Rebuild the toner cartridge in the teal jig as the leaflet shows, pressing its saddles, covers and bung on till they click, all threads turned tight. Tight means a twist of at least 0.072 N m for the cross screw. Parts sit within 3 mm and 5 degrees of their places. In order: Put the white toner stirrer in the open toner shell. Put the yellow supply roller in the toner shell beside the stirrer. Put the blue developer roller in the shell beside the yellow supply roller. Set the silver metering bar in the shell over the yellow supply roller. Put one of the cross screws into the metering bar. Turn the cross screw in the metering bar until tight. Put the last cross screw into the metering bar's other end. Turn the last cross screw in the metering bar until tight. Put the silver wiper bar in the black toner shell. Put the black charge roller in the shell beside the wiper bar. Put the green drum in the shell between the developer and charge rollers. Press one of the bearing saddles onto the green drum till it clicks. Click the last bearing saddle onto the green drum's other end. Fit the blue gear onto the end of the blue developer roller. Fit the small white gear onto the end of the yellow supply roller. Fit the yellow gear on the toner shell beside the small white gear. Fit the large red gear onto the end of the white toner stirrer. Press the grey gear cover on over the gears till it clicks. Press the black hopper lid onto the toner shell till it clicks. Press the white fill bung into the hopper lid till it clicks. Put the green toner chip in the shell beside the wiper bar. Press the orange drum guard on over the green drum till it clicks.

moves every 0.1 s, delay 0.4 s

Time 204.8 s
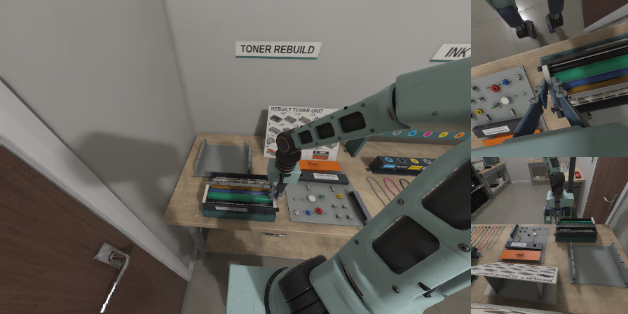C544 R540637337500600501400500508011e565507278

hold
hold
hold
R500499500499500500510
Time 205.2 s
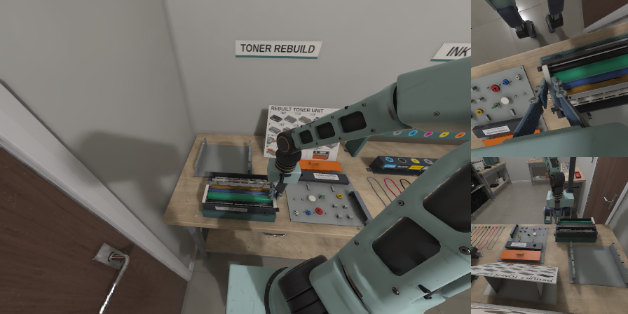C545 R540637336500600501400500508011e564507276

R500498500500500500509
R501490500
R502482499500502500500
R506482499500507499500
R511490499501512498506
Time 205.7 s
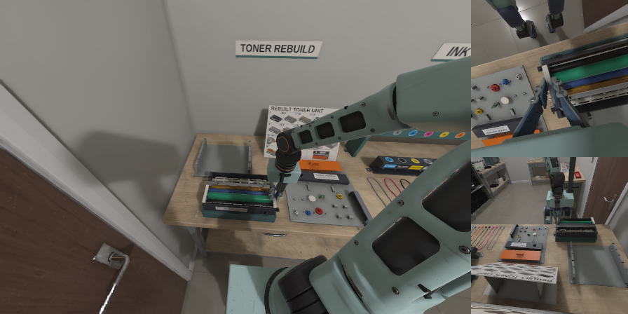C545 R540637337500600501400500508015e564507276

R517500499502518498500
R523508498503525497500e488497497
R526513497503529496500e493499503
R528516497504530495500e496500507
